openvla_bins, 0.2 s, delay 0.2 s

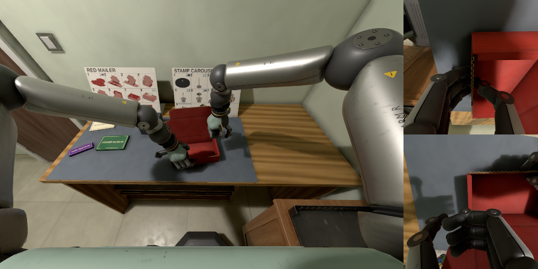R 70 13 653, 1 67 74, -98 14 -12, 13, tips 0 -53 143, 23 -22 97, 0 -22 97, -23 -22 97. L -65 129 636, 34 59 74, -5 -77 64, 0, tips 0 12 145, 23 -7 147, 0 -6 147, -23 -4 146. Base. Head 0 48. Camera 610, 0 -67 -75

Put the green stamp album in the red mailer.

128 128 128 128 128 128 25 128 128 128 128 128 128 128 128 128 128 128 128 128 128 128 128 128 128 16 128 131 129 128 123 128 128 123 128 128 124 128 128 128 128 128 128
